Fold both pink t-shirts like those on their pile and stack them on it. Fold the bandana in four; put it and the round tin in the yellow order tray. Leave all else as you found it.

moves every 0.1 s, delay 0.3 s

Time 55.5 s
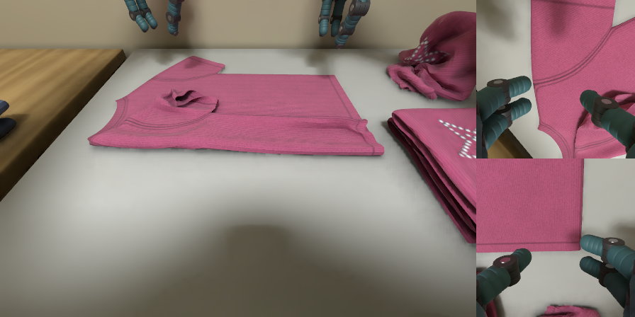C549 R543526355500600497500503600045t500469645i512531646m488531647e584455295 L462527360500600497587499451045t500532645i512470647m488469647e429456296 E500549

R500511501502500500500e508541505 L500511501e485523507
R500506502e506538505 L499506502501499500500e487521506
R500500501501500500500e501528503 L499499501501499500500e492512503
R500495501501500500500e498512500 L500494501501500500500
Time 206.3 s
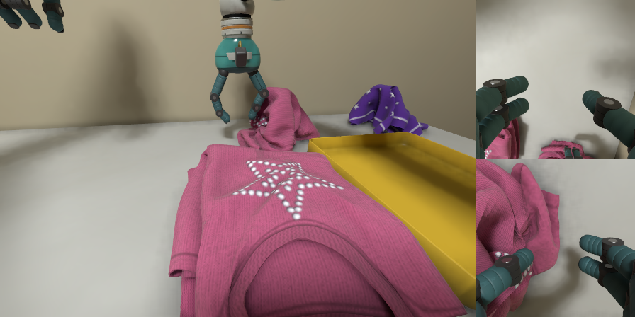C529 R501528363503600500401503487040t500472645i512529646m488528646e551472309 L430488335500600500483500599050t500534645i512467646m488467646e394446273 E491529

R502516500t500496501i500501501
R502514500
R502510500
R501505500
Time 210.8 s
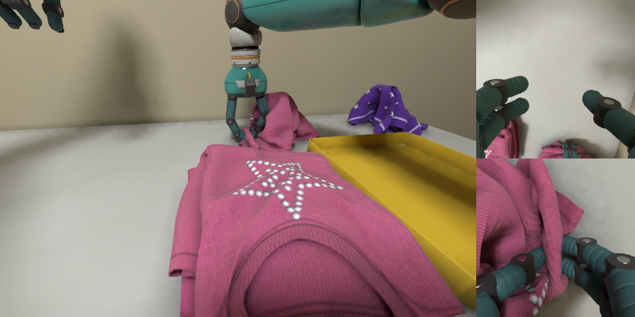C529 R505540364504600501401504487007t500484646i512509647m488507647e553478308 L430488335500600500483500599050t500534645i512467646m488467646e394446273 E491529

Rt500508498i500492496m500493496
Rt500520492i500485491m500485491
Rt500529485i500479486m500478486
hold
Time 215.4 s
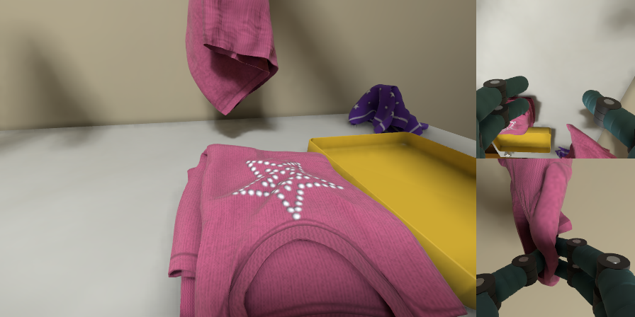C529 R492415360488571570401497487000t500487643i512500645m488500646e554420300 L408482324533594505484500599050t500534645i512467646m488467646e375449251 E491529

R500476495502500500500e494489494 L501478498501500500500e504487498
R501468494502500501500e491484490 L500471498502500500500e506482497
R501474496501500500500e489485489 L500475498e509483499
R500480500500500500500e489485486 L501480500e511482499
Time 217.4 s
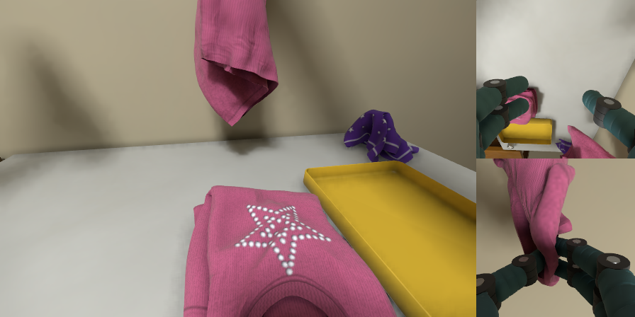C529 R492421359488571569401497486000t500487643i512500645m488500646e546430291 L409488322533594505484501599050t500534645i512467646m488467646e382456250 E491529

B485526501
B483529500
B481533500
B480535501
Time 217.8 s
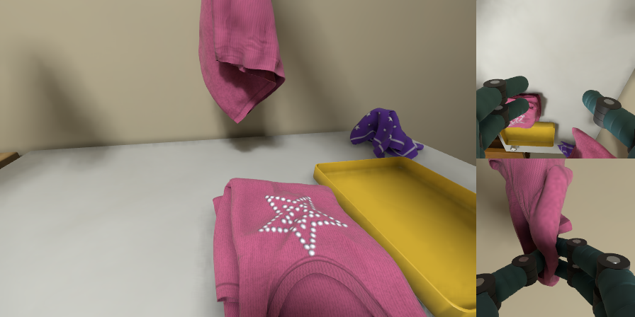C529 R492421359489571569401498486000t500487643i512500645m488500646e547430292 L409488322533594505484501599050t500534645i512467646m488467646e383456250 E491529

B480536501
B479537501
B479537501
B480536501
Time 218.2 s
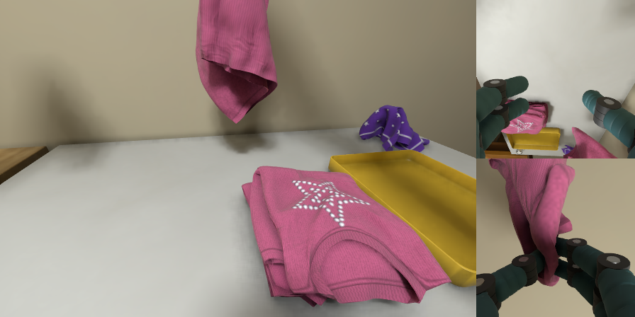C529 R492421359489571570401498486000t500487643i512500645m488500646e548430292 L409488322533594505484500599050t500534645i512467646m488467646e384456251 E491529

B480535501
B481534501
B482532501
B483529500
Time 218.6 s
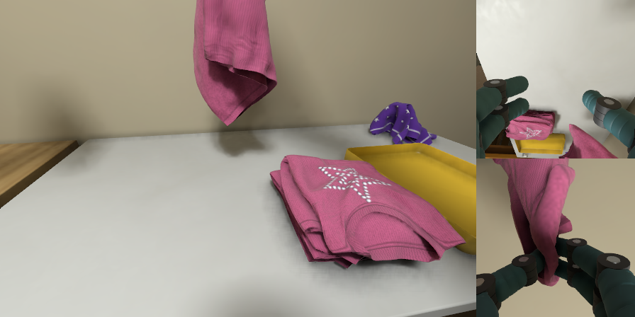C529 R492421359489571570401498486000t500487643i512500645m488500646e548430292 L409488322534594505484500599050t500534645i512467646m488467646e384456251 E491529

B485525500
B488521500
B491517501
B493513501
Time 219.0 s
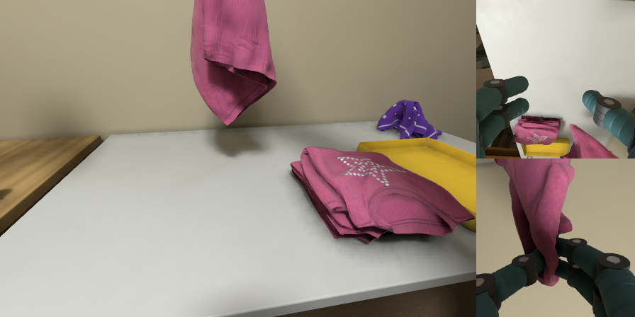C529 R492421359489571570401498486000t500487643i512500645m488500646e548430292 L409488322534594505484500599050t500534645i512467646m488467646e383456251 E491529

B495508500
hold
hold
hold
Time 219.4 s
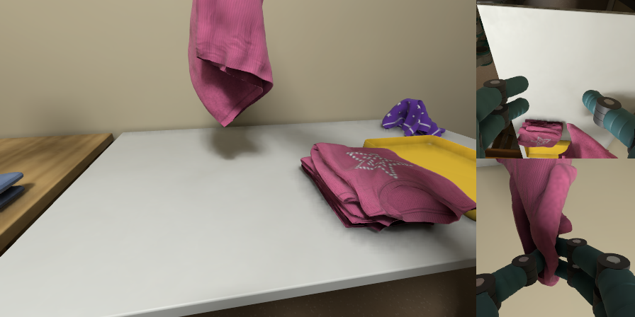C529 R492421359489571570401498486000t500487643i512500645m488500646e547430291 L409488322534594505484500599050t500534645i512467646m488467646e383456250 E491529

hold
hold
hold
hold
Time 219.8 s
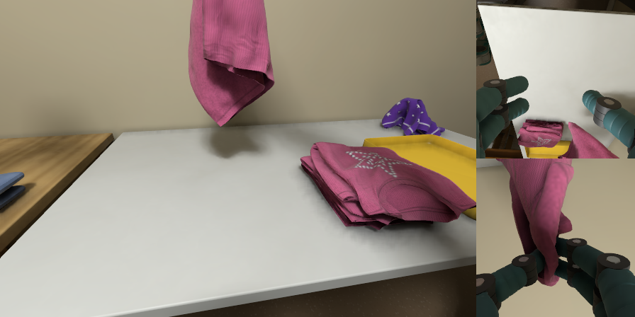C529 R492421359489571569401498486000t500487643i512500645m488500646e546430291 L409488322533594505484500599050t500534645i512467646m488467646e382456249 E491529

hold
hold
hold
hold
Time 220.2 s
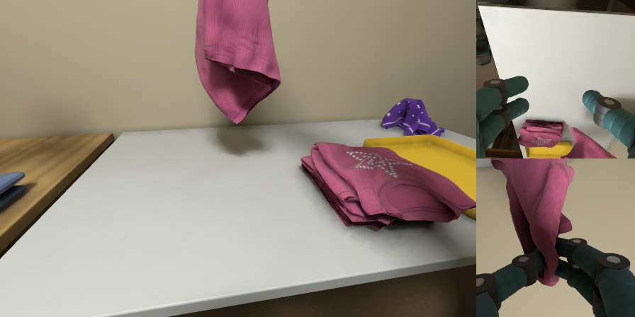C529 R492421359489571570401498486000t500487643i512500645m488500646e546430291 L409487322533594505484500599050t500534645i512467646m488467646e382456249 E491529

hold
E501488
E504461
E507429
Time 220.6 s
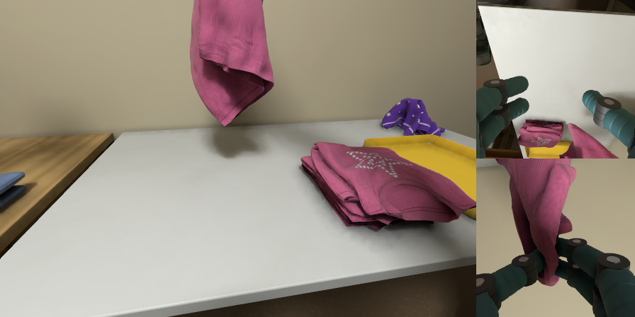C529 R492421359489571570401498486000t500487643i512500645m488500646e546430291 L409487322533594505484500599050t500534645i512467646m488467646e382456249 E491529

E509407
E509406
E507426
hold
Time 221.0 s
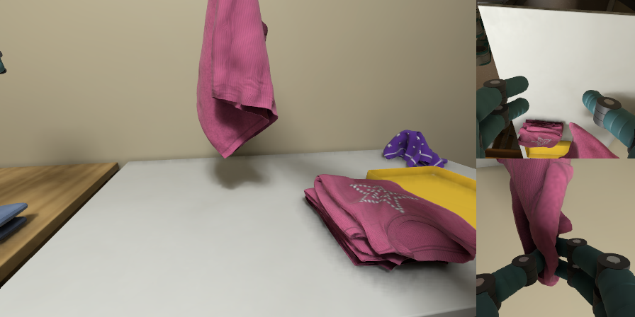C518 R494425358490571570401498488000t500487643i512500645m488500646e547434289 L411492323534594504486500599050t500534645i512467646m488467646e382460251 E493518

hold
hold
hold
hold
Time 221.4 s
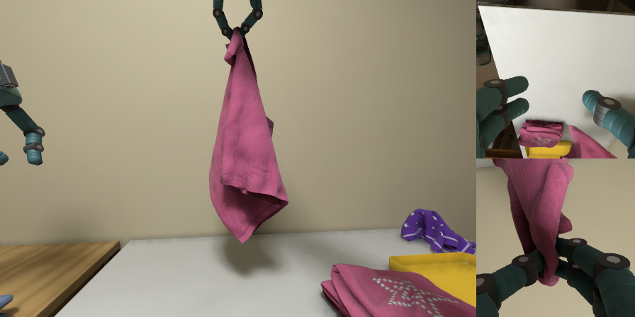C501 R499432358492571570400498492000t500487643i512500645m488500646e549441287 L414498326534594503489500599050t500534645i512467646m488467646e383467254 E494501

hold
hold
hold
hold
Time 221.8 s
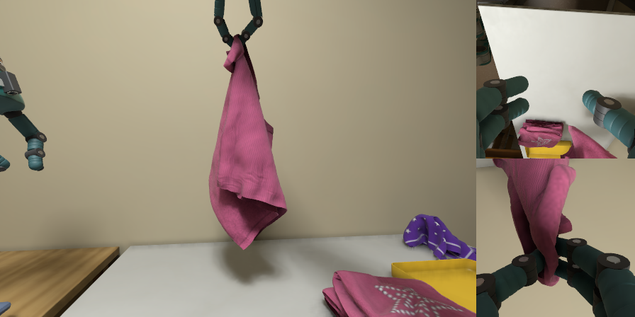C500 R499432358493571570400498492000t500487643i512500645m488500646e549441287 L414499326534594503489500599050t500534645i512467646m488467646e383467255 E494500

hold
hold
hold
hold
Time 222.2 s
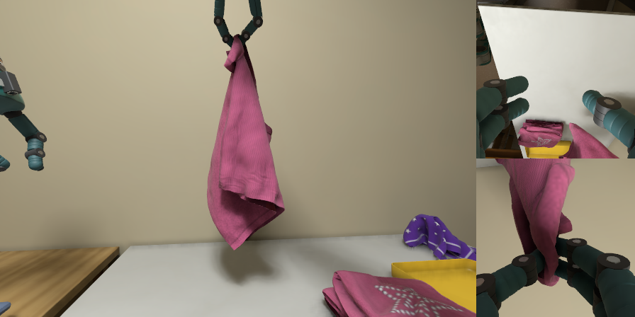C500 R499432358493571570400498492000t500487643i512500645m488500646e549441287 L414499326534594503489500599050t500534645i512467646m488467646e383467255 E494500

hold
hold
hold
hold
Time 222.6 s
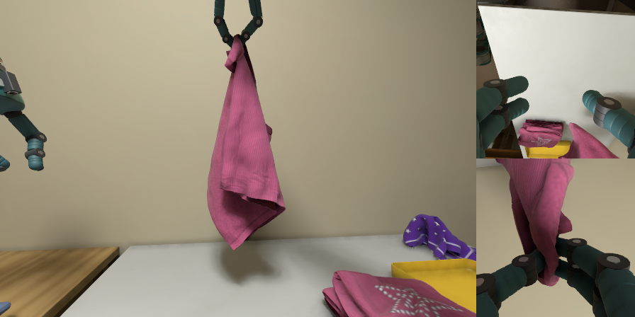C500 R499432358493571570400498492000t500487643i512500645m488500646e549441287 L414499326534594503489500599050t500534645i512467646m488467646e383467255 E494500

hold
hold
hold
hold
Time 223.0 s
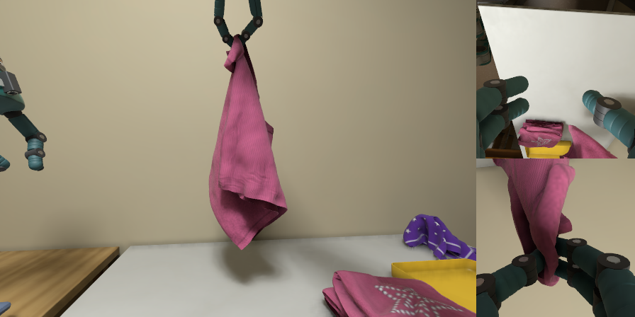C500 R499432358493571570400498492000t500487643i512500645m488500646e549441287 L414499326534594503489500599050t500534645i512467646m488467646e383467255 E494500

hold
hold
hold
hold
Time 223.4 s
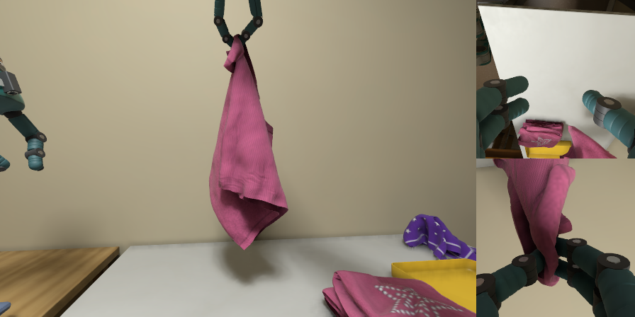C500 R499432358493571570400498492000t500487643i512500645m488500646e549441287 L414499326534594503489500599050t500534645i512467646m488467646e383467255 E494500

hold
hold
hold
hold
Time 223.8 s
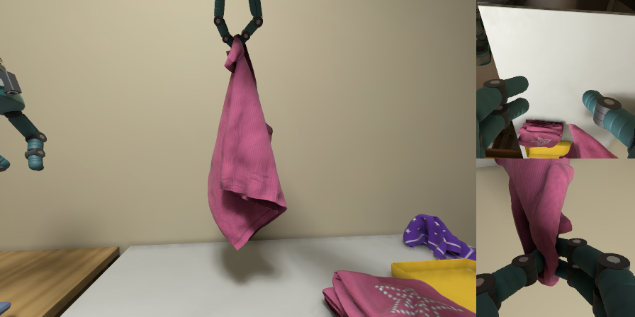C500 R499432358493571570400498492000t500487643i512500645m488500646e549441287 L414499326534594503489500599050t500534645i512467646m488467646e383467255 E494500

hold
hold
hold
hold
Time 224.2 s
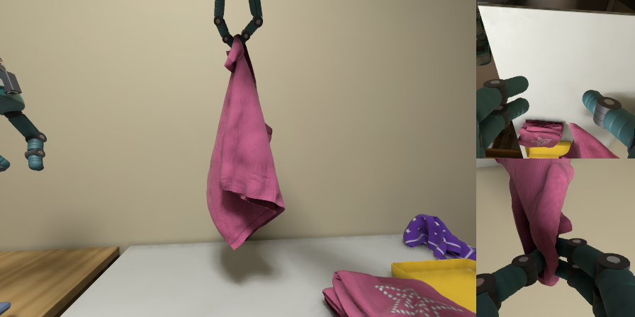C500 R499432358493571570400498492000t500487643i512500645m488500646e549441287 L414499326534594503489500599050t500534645i512467646m488467646e383467255 E494500

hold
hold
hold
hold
